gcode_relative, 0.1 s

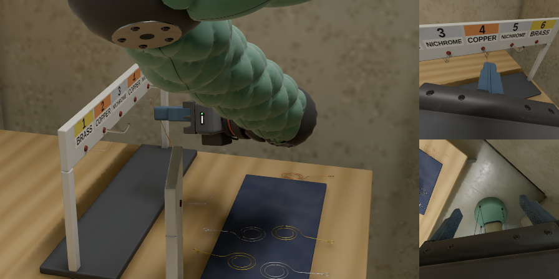R 669 -125 297, 0 0 -100, 0 -100 0, 110. L 887 314 152, 89 41 -18, 37 -91 -21, 0. Camera 22 841 543, 75 -53 -39, -58 -82 1

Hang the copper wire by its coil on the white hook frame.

T2 G91 G1 X1.6 Y1.1 Z0.0 A0.4 B-0.4 C-0.1 S0.0
